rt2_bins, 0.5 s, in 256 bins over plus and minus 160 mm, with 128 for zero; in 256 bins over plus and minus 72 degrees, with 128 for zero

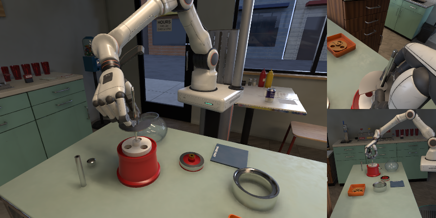R 693 102 192, -20 33 -92, 81 58 3, 8, tips 24 45 155, 25 84 157, 9 64 89, -15 61 79, -31 60 72. Base. Camera 1019 505 450, -70 -61 -38, -65 76 -1

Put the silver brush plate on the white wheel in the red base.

0 128 128 85 128 128 128 255 128 128 128 128 128 128 128 128 128 128 128 128 128 128 128 128 128 128
